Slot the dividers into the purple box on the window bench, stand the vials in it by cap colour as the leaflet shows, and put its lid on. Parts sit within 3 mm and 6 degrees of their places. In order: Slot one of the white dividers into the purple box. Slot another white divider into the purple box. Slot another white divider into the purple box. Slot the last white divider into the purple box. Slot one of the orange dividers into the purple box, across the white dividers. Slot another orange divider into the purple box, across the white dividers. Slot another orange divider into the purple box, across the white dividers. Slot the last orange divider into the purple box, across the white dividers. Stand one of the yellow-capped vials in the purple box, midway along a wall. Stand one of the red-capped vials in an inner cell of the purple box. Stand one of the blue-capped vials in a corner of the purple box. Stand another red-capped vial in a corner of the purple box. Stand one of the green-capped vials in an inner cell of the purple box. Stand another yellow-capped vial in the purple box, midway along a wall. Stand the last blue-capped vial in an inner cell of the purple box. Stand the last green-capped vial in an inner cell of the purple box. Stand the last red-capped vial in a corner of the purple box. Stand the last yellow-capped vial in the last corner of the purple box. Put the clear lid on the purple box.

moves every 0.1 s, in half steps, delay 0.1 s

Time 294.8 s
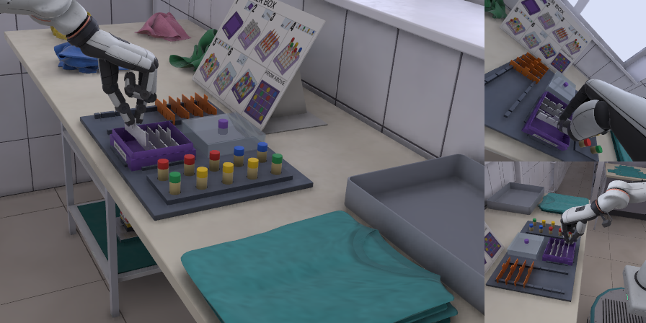C526 R451626552511599495592492539000t521557676i523574678m509564589r486560580l469559572e341557466

R497506503
R497506501502500501500
R501510498505500504500
R502512494509500505500
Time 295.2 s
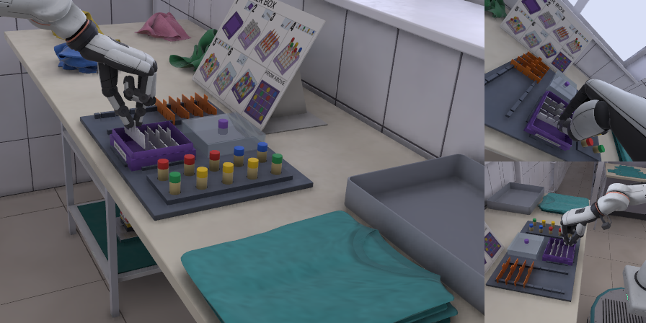C526 R451628552511599496592491538000t521557676i523574678m509564589r486560580l469559572e341557466

R503514492509500505500
R504518493508500503500
R504524493508500503500t502509497i502491497
R500524494t501503499i501497499
